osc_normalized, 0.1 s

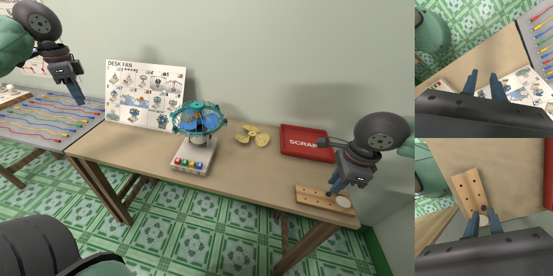R 550 -219 67, 0 0 -100, 100 0 0, 22. L 459 604 247, 0 0 -100, 65 76 0, 28. Camera 137 33 508, 71 27 -65, 36 -93 0

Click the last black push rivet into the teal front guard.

[0.000, 0.001, -0.015, 0.000, 0.000, 0.000, 0.61, 0.000, 0.000, 0.000, 0.000, 0.000, 0.000, 0.48]
